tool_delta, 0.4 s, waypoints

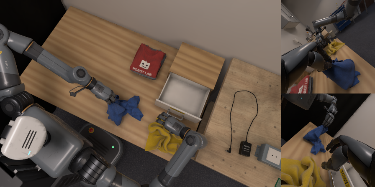R 117 1065 167, -33 90 27, -69 -43 59, 45, tips 17 16 123, 26 77 125, 6 77 125, -15 78 121. L -170 1010 278, 22 97 -13, -86 25 45, 0, tips 16 -38 124, 24 -50 125, 6 -51 125, -13 -47 121. Base. Camera 1196, 0 95 30, 100 0 0

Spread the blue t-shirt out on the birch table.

R500500500500500500501t500500500i500500500m500499500r500500500 L450498460515496490501t505469486i499517492m500509495r500500500 B500500500
